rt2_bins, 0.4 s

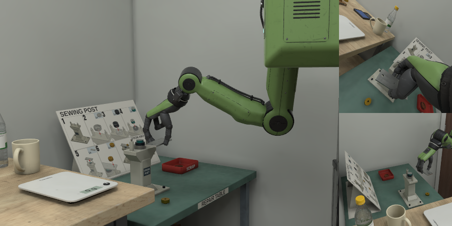R 447 -252 980, 2 -5 -100, 96 -29 3, 36, tips 15 20 124, 24 70 126, 6 71 125, -10 42 56. Base. Camera 161 1093 1265, 18 -97 -14, -98 -18 -2

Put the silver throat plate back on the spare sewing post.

0 171 97 154 128 129 98 200 128 128 128 128 128 128 128 128 128 128 128 128 128 128 128
